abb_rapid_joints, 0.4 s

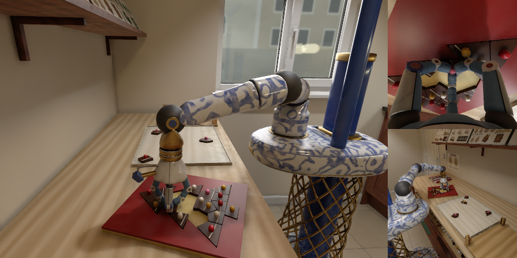R joints -63 77 -64 62 66 74 101, 551 363 23, 2 2 -100, -5 -100 -2, 9, tips 0 -12 132, 11 6 132, -11 6 132. Torso joints 581. Base. Camera 525 908 435, -6 -95 -32, -100 6 2
MoveAbsJ [-63.4,76.5,-64.3,61.7,65.9,73.6,100.9], vmax, fine, tool0;
g_MoveTo 9.4;
Set_thumb [0.0,-12.3,131.9];
Set_index [11.5,6.3,131.9];
Set_middle [-11.2,5.9,131.7];
Set_torso [580.9];
Set_base [0.0,0.0,0.0];

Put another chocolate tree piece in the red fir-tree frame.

MoveAbsJ [-63.3,76.6,-64.2,61.4,65.9,73.6,101.0], vmax, fine, tool0;
g_MoveTo 11.7;
Set_thumb [0.0,-13.3,131.9];
Set_index [12.7,7.0,132.0];
Set_middle [-12.9,6.6,131.8];
Set_base [-0.1,-0.1,0.0];
